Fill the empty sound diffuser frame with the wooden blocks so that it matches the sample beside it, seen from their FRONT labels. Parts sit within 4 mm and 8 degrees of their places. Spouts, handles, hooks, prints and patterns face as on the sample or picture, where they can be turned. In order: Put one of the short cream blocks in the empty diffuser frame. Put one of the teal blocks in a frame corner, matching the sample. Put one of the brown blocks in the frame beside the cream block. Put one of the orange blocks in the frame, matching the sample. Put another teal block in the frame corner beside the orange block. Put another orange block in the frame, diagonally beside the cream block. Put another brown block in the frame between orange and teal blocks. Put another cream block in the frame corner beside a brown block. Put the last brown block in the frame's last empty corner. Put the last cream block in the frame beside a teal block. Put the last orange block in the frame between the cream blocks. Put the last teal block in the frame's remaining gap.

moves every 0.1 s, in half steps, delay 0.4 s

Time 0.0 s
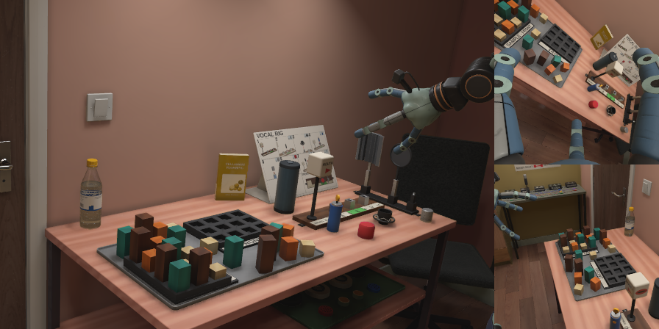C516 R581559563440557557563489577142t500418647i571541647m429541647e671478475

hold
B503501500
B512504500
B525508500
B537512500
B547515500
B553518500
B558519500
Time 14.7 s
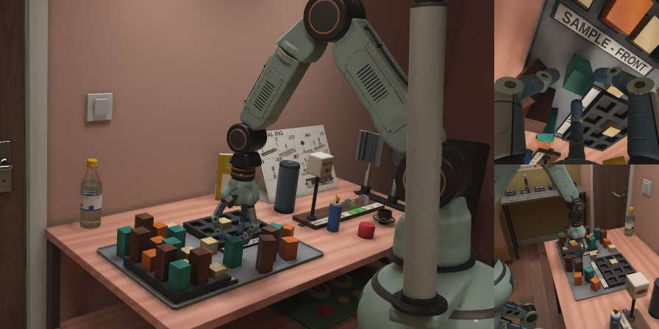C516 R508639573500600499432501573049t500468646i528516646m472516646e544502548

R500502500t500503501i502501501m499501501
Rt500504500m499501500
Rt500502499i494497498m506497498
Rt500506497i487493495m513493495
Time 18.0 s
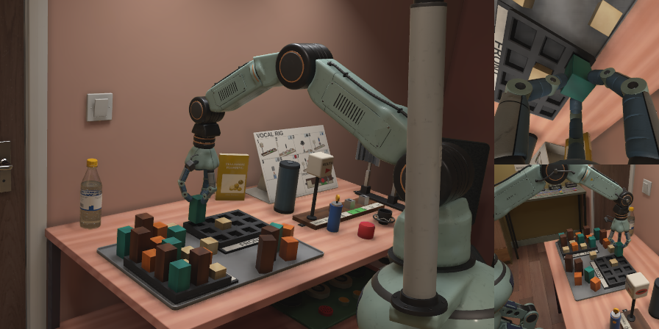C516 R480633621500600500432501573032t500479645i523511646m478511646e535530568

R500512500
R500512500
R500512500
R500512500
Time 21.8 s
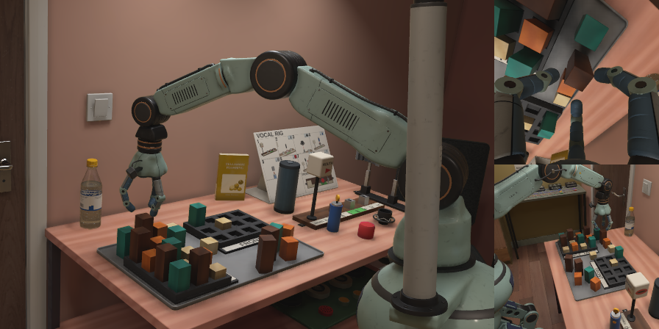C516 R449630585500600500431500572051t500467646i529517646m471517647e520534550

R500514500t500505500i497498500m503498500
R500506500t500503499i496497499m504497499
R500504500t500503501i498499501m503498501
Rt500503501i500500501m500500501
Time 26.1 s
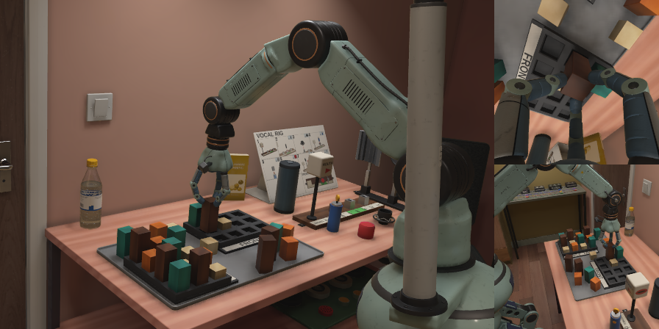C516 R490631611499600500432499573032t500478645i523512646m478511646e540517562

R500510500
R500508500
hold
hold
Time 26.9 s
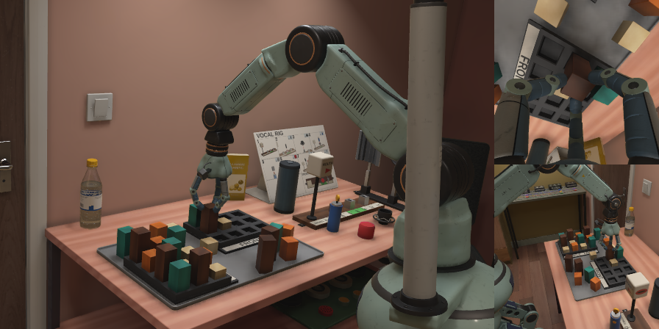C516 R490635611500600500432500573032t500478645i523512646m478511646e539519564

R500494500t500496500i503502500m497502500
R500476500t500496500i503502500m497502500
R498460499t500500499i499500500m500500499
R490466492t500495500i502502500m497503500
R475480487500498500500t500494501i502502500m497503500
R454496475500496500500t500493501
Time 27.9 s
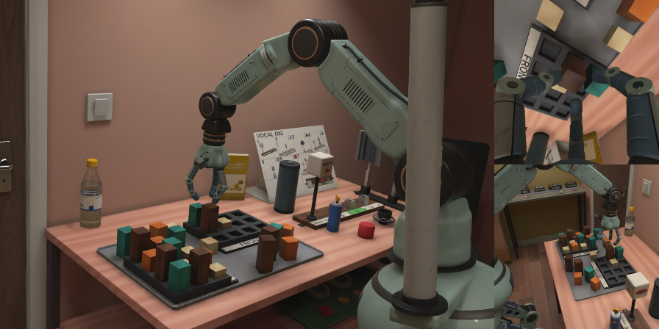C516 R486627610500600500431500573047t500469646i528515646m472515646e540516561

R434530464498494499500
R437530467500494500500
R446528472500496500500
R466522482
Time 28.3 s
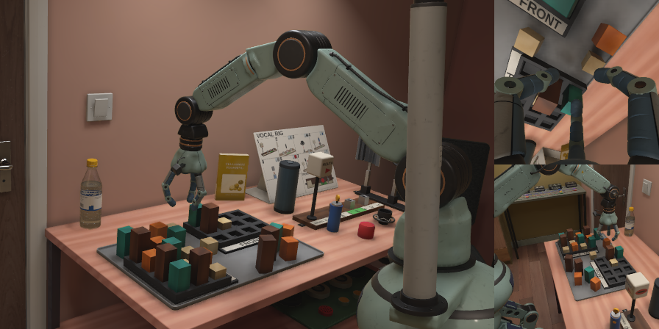C516 R471631602500600500429500570051t500467646i529517646m471517646e532523558

R486518493
hold
R498502499
hold
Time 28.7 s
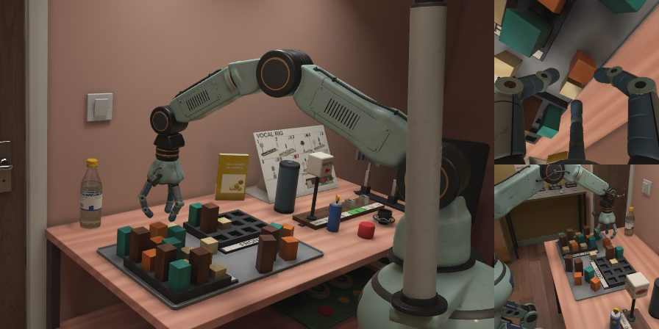C516 R458638595501600500426501567051t500467646i529517646m471517646e524533556

R500500500
R502502501
R500512500500498500500
R500524500
R499528502t500504499i495497499m505497499
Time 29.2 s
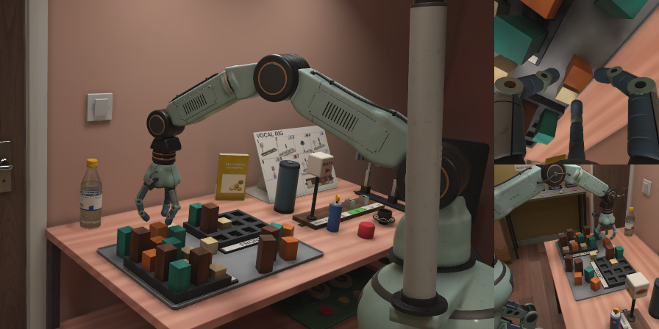C516 R457639594501600500426501567051t500467646i529517646m471517646e523536555

R499524502t500504500i496498500m504498500
R500516500t500511500i491494500m509495500
Rt500503499i496498499m504498499
R500502500t500502500i498499500m502499500
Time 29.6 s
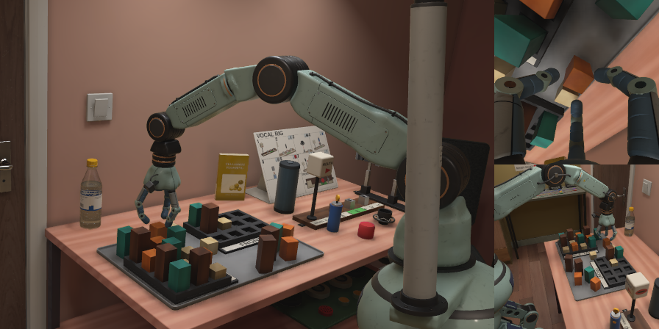C516 R457642594501600500426501567051t500467646i529517646m471517646e522537556

R500504500t500501500i497499499m503499499
Rt500507499i490495497m509495497
Rt500512496i484492494m515492494
Rt500511496i483492493m517491493
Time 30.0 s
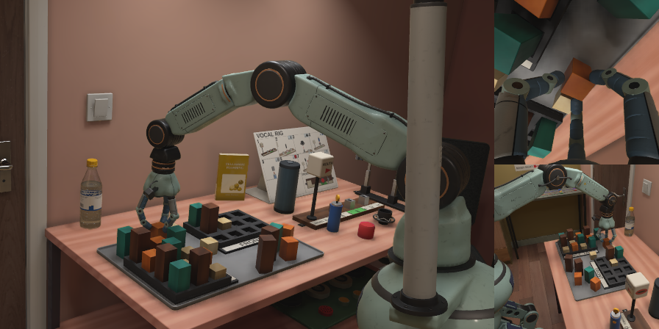C516 R457645595501600500426501567037t500475646i524513646m476513646e521540556

hold
R500496500
R502476501m516493493
R505452504
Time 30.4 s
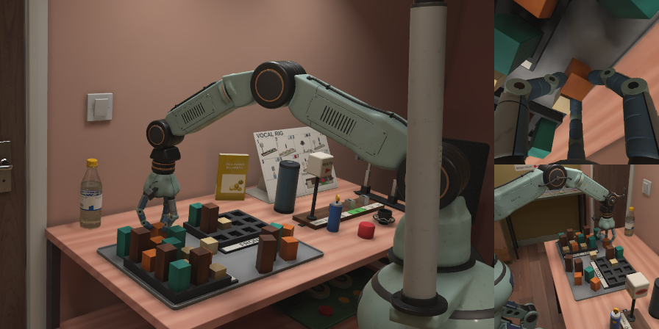C516 R457646595500600500426500567033t500478645i522512646m477512646e521540556

R517434512
R531428522
R545430533500502500500
R559434544500504500500
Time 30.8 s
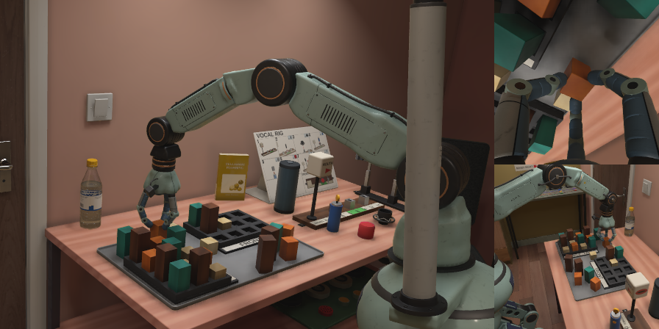C516 R457642595501600500426501567033t500478645i522512646m477512646e522539556

R565442549
R570450553501502498500
R572466553501504498500
R573480552
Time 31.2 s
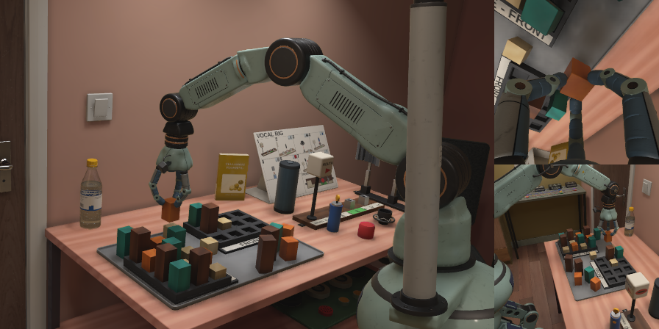C516 R465627600500600500426500567033t500478645i522512646m477512646e528527556

R573492552
R572504553500504500500
R572518553
R571528551499504497500m517494493
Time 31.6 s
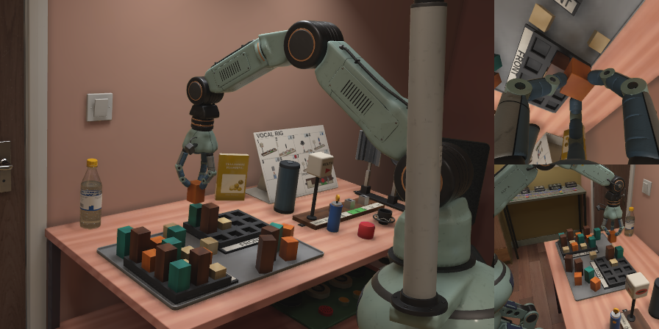C516 R481618612500600500428500569033t500478645i522512646m477512646e537517560

R572536553
R570542553500502500500
R567546550502502501500
R564546546503504499500
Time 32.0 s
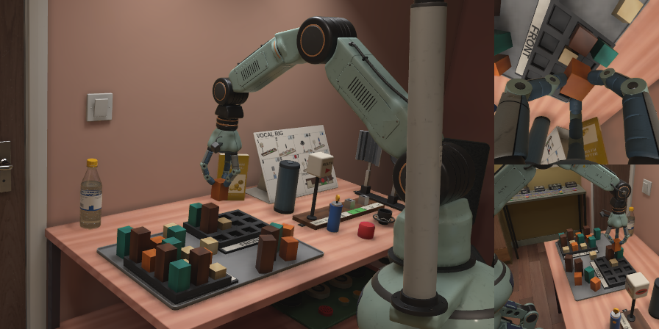C516 R496620623500600500429500571033t500478645i522512646m477512646e545514565

R550542537
R537538526500502500500
R520530516i483494493
R508520507
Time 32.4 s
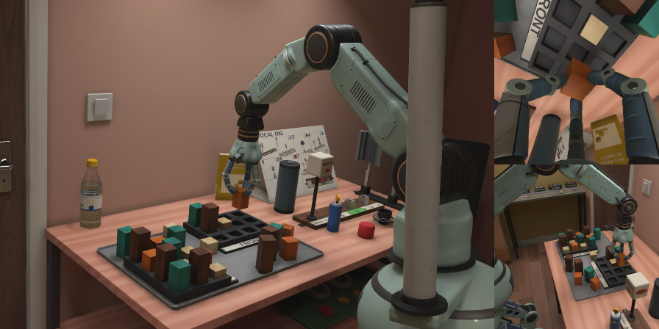C516 R512629634500600500431500572033t500478645i523511646m478512646e550518572

R502510501
hold
hold
hold
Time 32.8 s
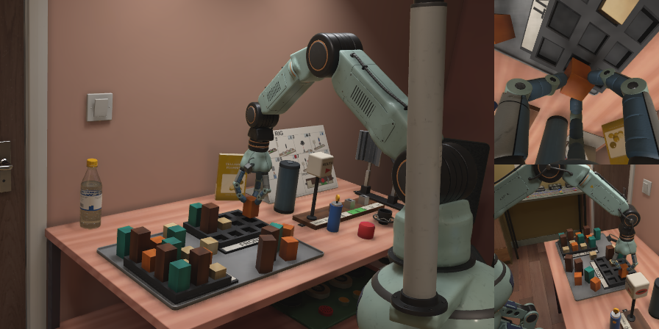C516 R518637639500600499432501573033t500478645i523512646m478512646e552523578

R500502500
R499506502499502502500
R499510502
R502512501499500502500
R500512500
R500510500
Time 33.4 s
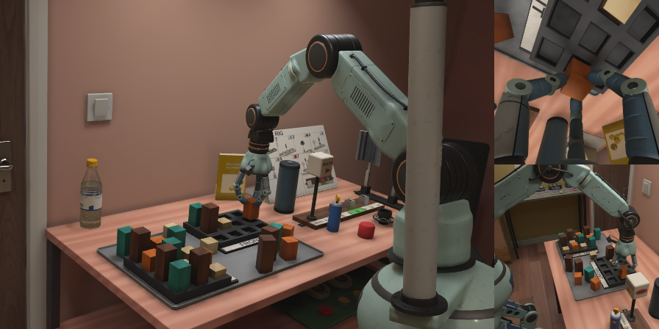C516 R519638639500600500432500573033t500478645i522512646m477512646e552523578

R500510500
R500512500
R500512500
R500510500
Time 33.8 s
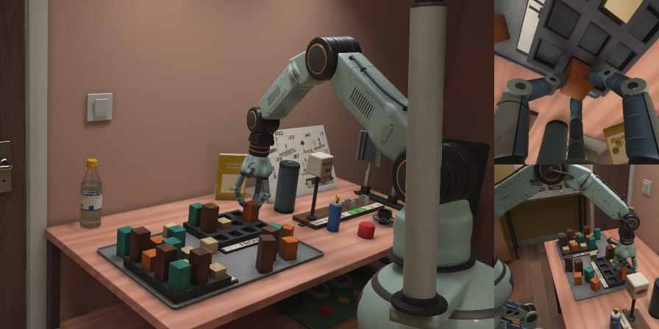C516 R519640639499600499432500573033t500478645i522512646m477512646e552525579

R500510500i482495493m517494493
hold
hold
hold
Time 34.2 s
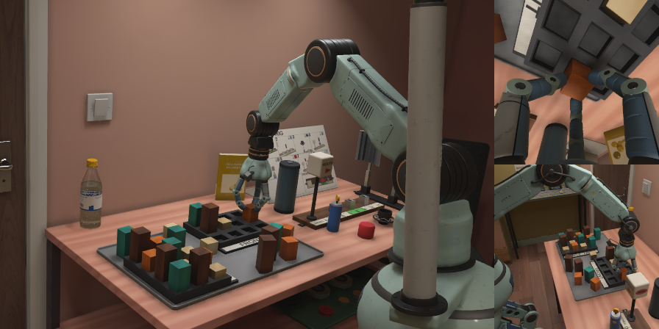C516 R519643639499600499432500573033t500478645i522512646m477512646e552526580

R500500500t500505498i488496496m512496496
Rt500501499i497499499m503499499
R500498500t500498500i501501500m499501500
R500494500t500497500i503502500m497502500
R500474500t500495500i503502500m496502500
R501454498t500499500i500500499m500500499
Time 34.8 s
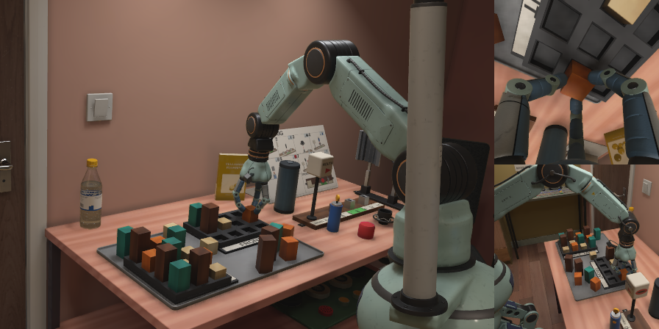C516 R519644639499600499432500573033t500478645i523512646m477512646e551527580

R507454486500496500500t500494500i503502500m497502500
R515464471500490500500t500494501
R523474449501484498500t500494501i503503501m497502501
R529482432501480498500
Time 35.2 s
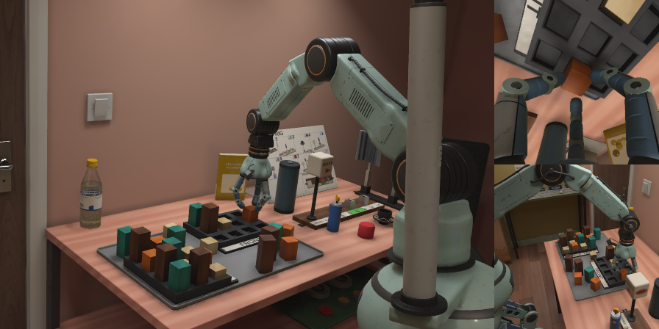C516 R518640639499600499432500573041t500474645i526514646m474514646e552525579

R534488423498476499500t500498500
R535494421498476499500
R535500421501476498500t500499500m500501500
R533502425501476498500
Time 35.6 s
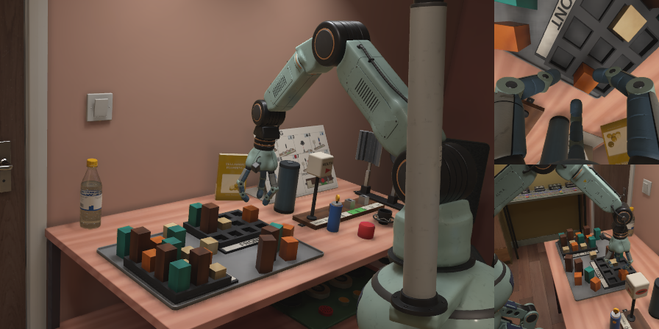C516 R522633631499600500426500567049t500468646i528516646m472516646e554516574

R531504430499478497500
R529508438499480497500
R519512460498486499500
R509514482
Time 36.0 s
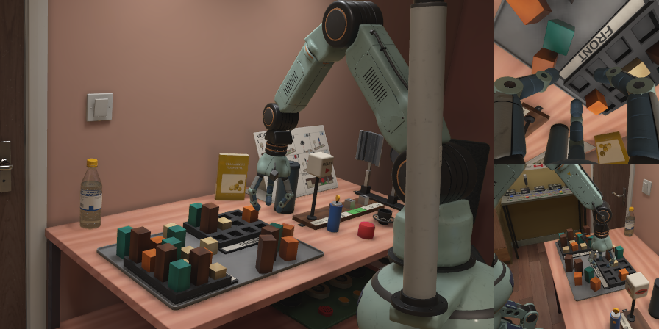C516 R530632613500600500415500552050t500467646i528517647m471516647e557505565

R501510496
R501504498500500500500
R500500500
hold
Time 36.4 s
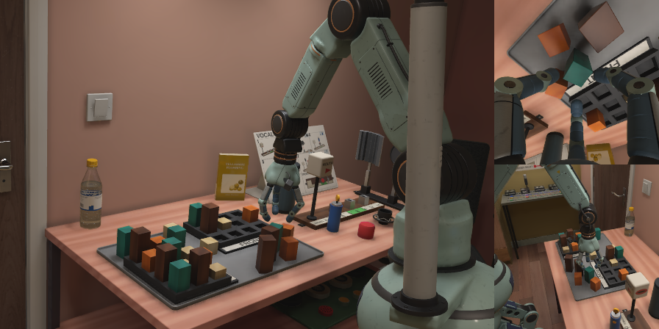C516 R535634602500600500409500541051t500466646i528517647m471517647e559500560

R499502502
R500514500
R501524498i499499500
R501528498t500503499i494497498m505497498
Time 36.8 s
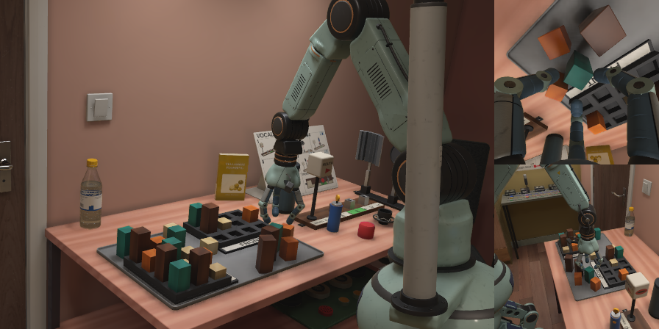C516 R535635602500600500409500541051t500466646i528517647m471517647e559500560

R500524500t500504500i496497500m504497500
R500516500t500511500i496498500m509495500
R500506500t500509501i497498501m507496501
R500502500t500504500i499500500m499501500
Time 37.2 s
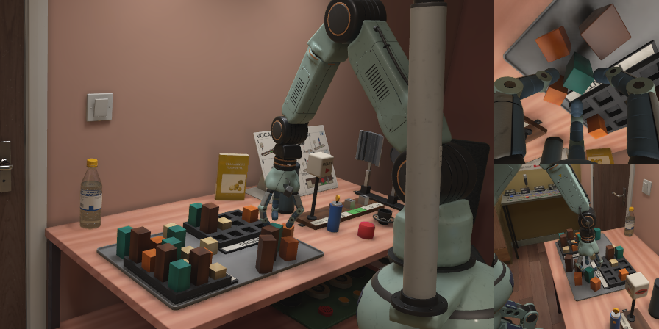C516 R535638602500600500409500541050t500467646i528516647m471517647e558502561

Ri497499499m502499499
R500504500t500504498i491496497m508496497
Rt500509496i486492494m515492494
Rt500511495i483491492m517491492
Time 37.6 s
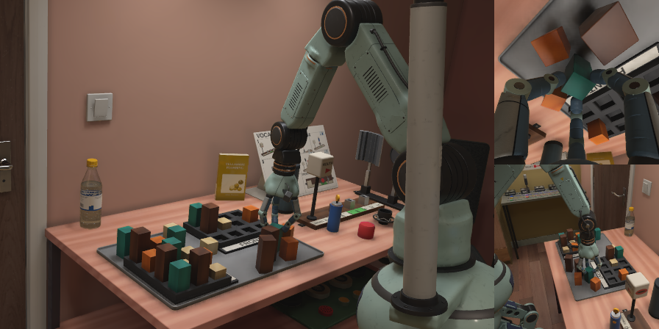C516 R535641602500600500409500541036t500477647i525514647m477513647e557504563

Ri483492493
Rt500505498i488496496m511495496
hold
R500488500
R500468500
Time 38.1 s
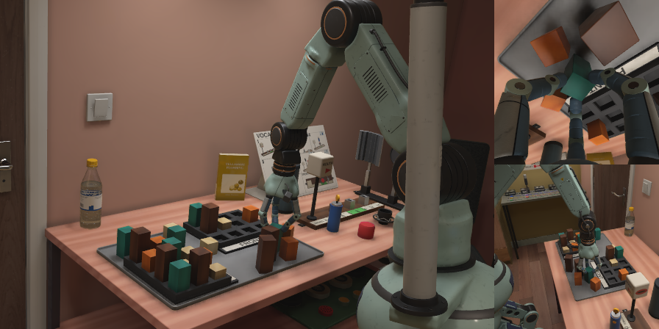C516 R535641602500600500409500541032t500478645i523512646m478511646e556504563

R499450504500502500500
R497440509500504500500
R494442521500508500500t500507498i487494495m514495495
R490450535500514500500t500508497i485494494m516494494
R487466548500520500500t500509496i483493493m517493492
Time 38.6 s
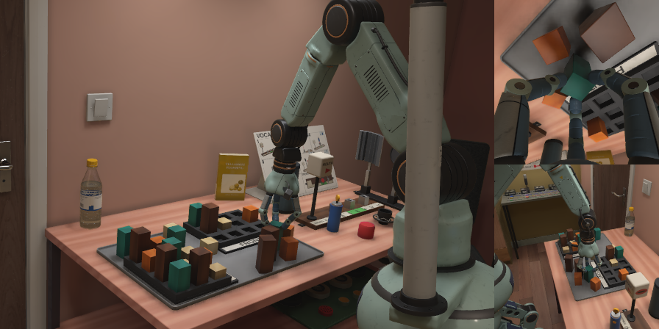C516 R535638602500600500409500541033t500478645i523512646m477511646e558502562

R485486559500524500500
R483504564500526500500
R483516566500526500500
R484524562500524500500m517493493
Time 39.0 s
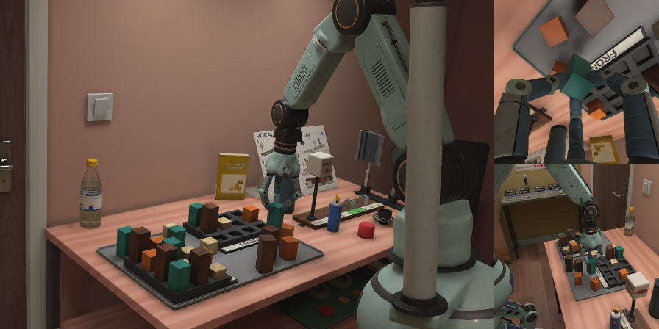C516 R534626606500600500412500547033t500478645i523512646m478512646e561497558

R486528552500522500500
R490530539500516500500
R493528525502510501500
R495520513502506501500
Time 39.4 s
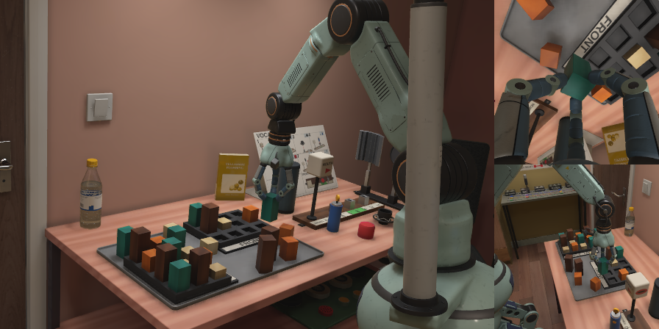C516 R530626620500600499422501563032t500479645i523512646m478511646e559503564

hold
hold
hold
hold
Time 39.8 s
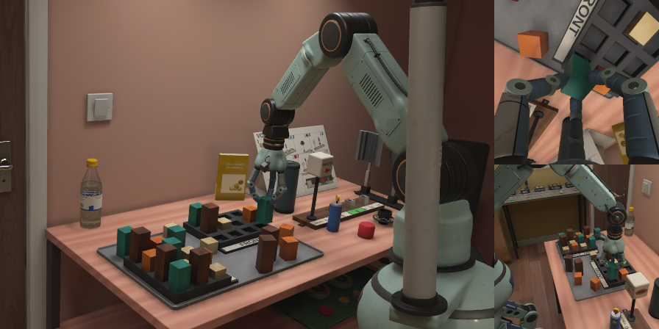C516 R528632629501600499430501572032t500479645i523512646m478512646e557511572

R502502501
R502506501501498503500
R502510501503496503500
R500512500501498503500
R500512500
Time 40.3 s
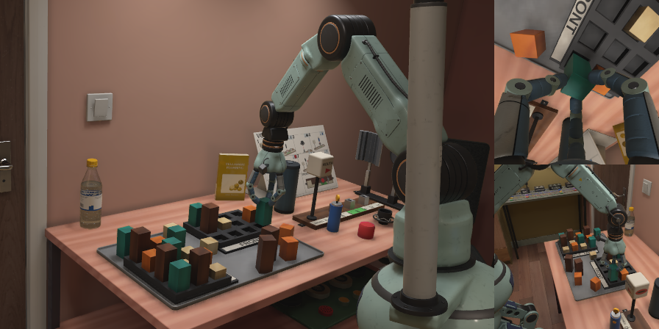C516 R528633629500600500431501573032t500479645i523512646m478512646e557512572

R500512500
R500512500t500508497i482494493m518494492
R500510500
R500510500
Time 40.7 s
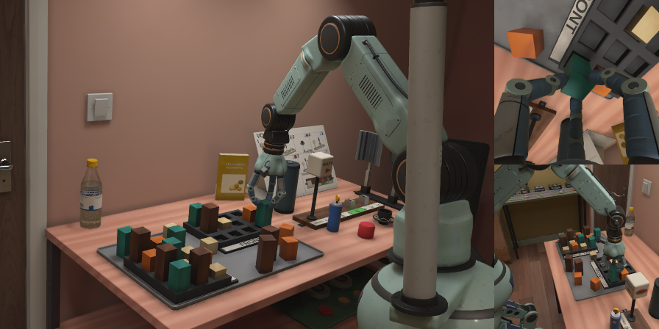C516 R528635629499600500430499572032t500479645i523512646m478512646e557513573

R500510500
R500510500
R500506500
hold
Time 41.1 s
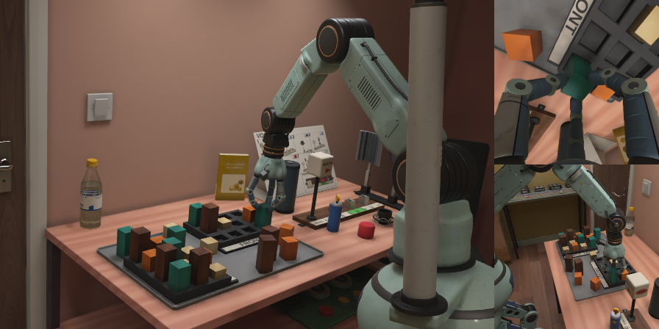C516 R528638629499600500430499572032t500479645i523512646m478512646e556514574

R500502500
hold
Rt500506497i485495494m514495494
R500500500t500502499i494498498m506498498
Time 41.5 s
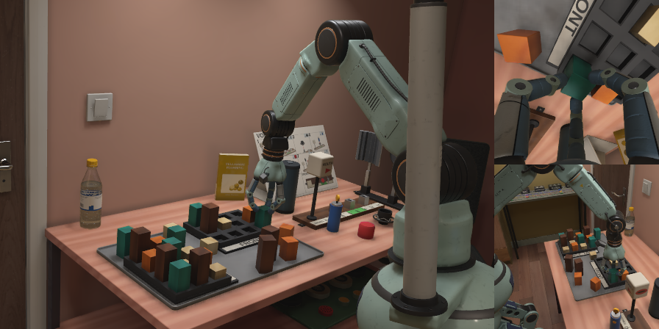C516 R528639629498600500430499572032t500479645i523512646m478512646e556515574

Rt500499500i501500500m499500500
R500498500t500497500i502502500m498501500
R500496500t500495500i504503500m496502500
R500480500i503502500m497502500
R500462500t500495500i503502500m496503500
R506464494500494500500t500494501
R516476485500488500500i501502500m498502500
R528492474501480498500t500496501
R538502465499470497500
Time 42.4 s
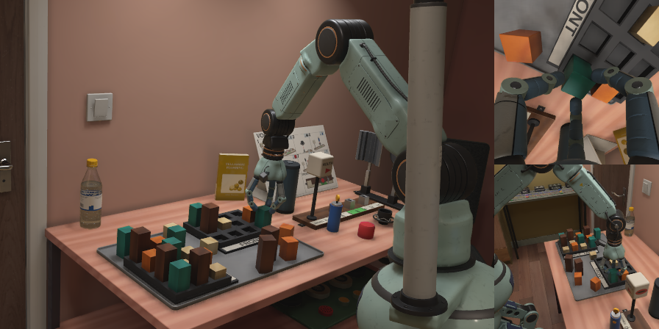C516 R528637629499600500430499572042t500474645i527515646m474514646e556514574

R545512459499466497500m499501500
R545518459499466497500
R541522462499468497500
R536522464501472498500
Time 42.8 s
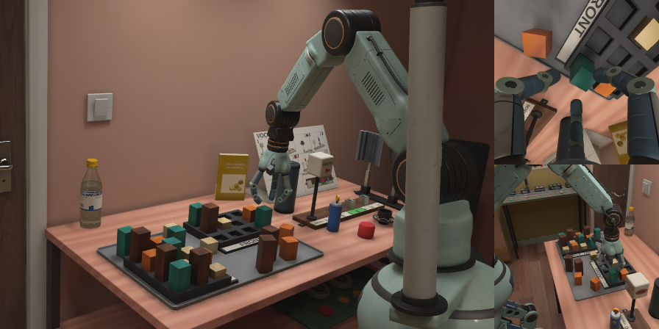C516 R533632625499600501422499563050t500467646i529517646m472516646e560507569

R523520476501482498500
R512518490498492499500
R503512497
R500504500500500500500
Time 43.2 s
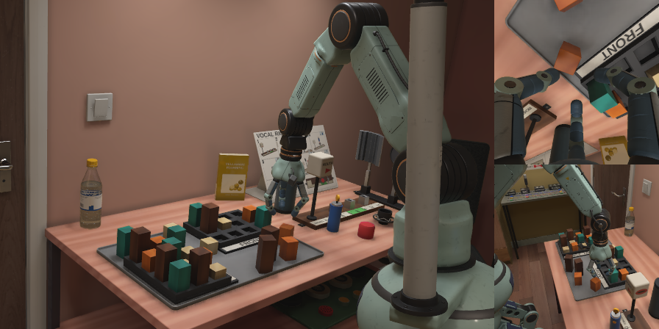C516 R541636617500600500410500544051t500467646i529517646m471517646e561505568

hold
hold
R500512500
R500524500t500502500i498499500m503499500
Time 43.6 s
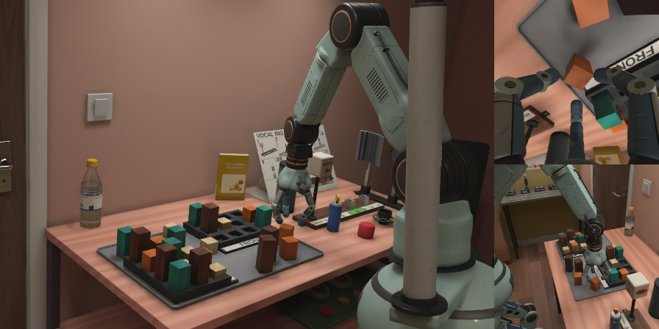C516 R544639614500600499407500536051t500467646i529517646m471517646e562505568

R500528500t500503499i496497499m504498499
R500524500t500504500i497498500m503498500
R500514500t500505500i496498500m504498500
R500508500t500503500i495498499m505497499
